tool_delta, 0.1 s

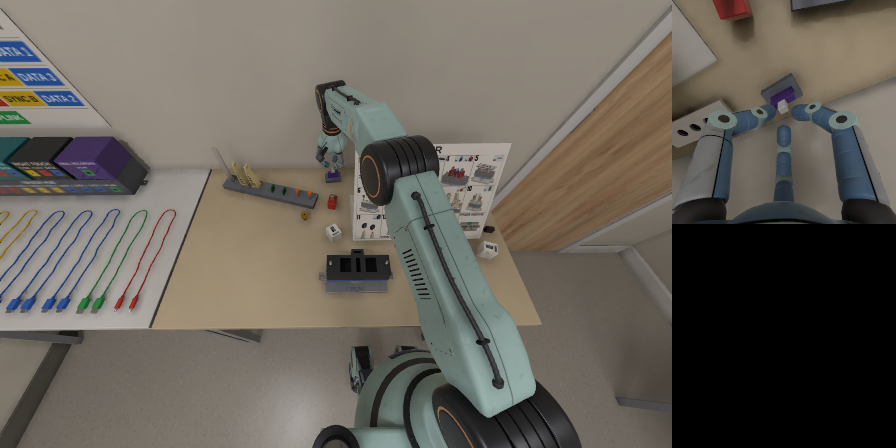R -13 581 623, -1 100 9, -59 -8 80, 21, tips 0 -19 145, 16 9 144, -15 9 144. Base. Head 0 58. Camera 666, 0 85 53, 100 0 0

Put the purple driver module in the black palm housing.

R498500508500500499508t500496501i503502502m497503501
